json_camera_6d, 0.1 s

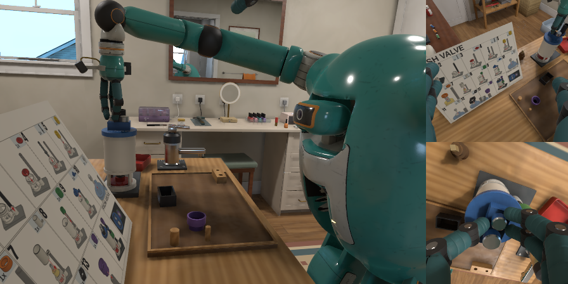R -257 -71 768, -7 96 28, -54 -27 79, 17, tips 0 -17 144, 12 16 146, -12 17 146. L 8 -174 333, -79 43 43, 40 -15 90, 126, tips 0 75 145, 12 -74 147, -12 -74 147. Base. Camera 333, 5 -97 -23
{"right": {"position": [-0.257, -0.071, 0.768], "rotation": [-0.836, 0.095, -0.541, -0.544, -0.271, 0.794], "gripper": 0.017, "thumb": [0.000, -0.017, 0.144], "index": [0.012, 0.016, 0.146], "middle": [-0.012, 0.017, 0.146]}, "left": {"position": [0.008, -0.174, 0.333], "rotation": [-0.456, -0.888, 0.056, 0.404, -0.150, 0.902], "gripper": 0.126, "thumb": [0.000, 0.075, 0.145], "index": [0.012, -0.074, 0.147], "middle": [-0.012, -0.074, 0.147]}, "base": [0.000, 0.000, 0.000]}

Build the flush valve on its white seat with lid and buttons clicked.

{"right": {"position": [-0.257, -0.072, 0.768], "rotation": [-0.836, 0.095, -0.540, -0.544, -0.271, 0.794], "gripper": 0.021, "thumb": [0.000, -0.019, 0.145], "index": [0.012, 0.019, 0.146], "middle": [-0.012, 0.018, 0.147]}, "left": {"position": [0.008, -0.174, 0.333], "rotation": [-0.456, -0.888, 0.056, 0.404, -0.150, 0.902], "gripper": 0.126, "thumb": [0.000, 0.075, 0.145], "index": [0.012, -0.074, 0.147], "middle": [-0.012, -0.074, 0.147]}, "base": [0.000, 0.000, 0.000]}
